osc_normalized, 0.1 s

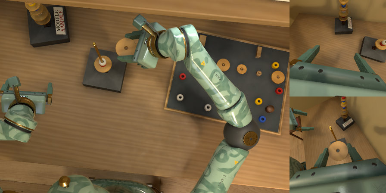R 623 -39 303, 14 69 -71, 98 -20 -1, 58. L 504 249 218, 64 24 -73, 8 -97 -24, 110. Base. Camera 323 -120 1154, 19 2 -98, 10 -100 0

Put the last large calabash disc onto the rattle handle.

[-0.008, 0.066, 0.033, 0.000, 0.000, 0.000, 0.09, 0.000, 0.000, 0.000, 0.000, 0.000, 0.000, -1.00, 0.000, 0.000, 0.000]
